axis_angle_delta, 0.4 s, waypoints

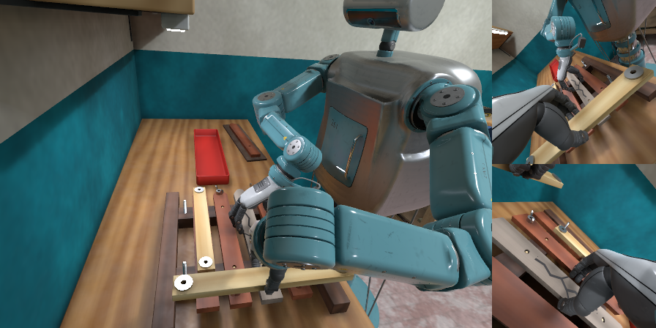R 443 161 63, 0 0 -100, 100 -4 0, 45, tips 15 17 124, 21 77 126, 4 77 125. L 483 371 149, 0 0 -100, 4 100 0, 30, tips 16 -23 124, 22 -68 125, 5 -69 125. Base. Camera 614 654 520, -24 -85 -47, -97 23 8

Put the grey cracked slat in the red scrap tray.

right position: 0.0 0.0 -0.8; rotation: 0.80 -0.59 0.07 0.1; gripper: 4.5; thumb: 0.0 0.0 0.0; index: 0.0 0.0 0.0; middle: 0.0 0.0 0.0
left position: 0.0 0.0 0.1; gripper: 1.6; thumb: 0.4 -2.6 -0.8; index: -0.1 1.7 -0.5; middle: 0.0 0.9 -0.3
base: 0.0 0.0 0.0
